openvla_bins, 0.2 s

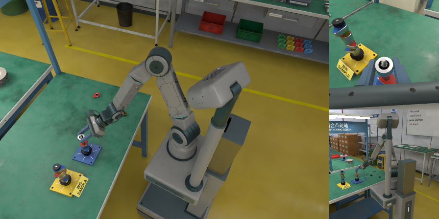R -414 138 1198, -79 59 15, -44 -72 54, 33. Base. Camera 1221, 6 -62 -79

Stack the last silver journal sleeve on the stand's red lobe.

127 139 142 128 128 128 54 128 128 128
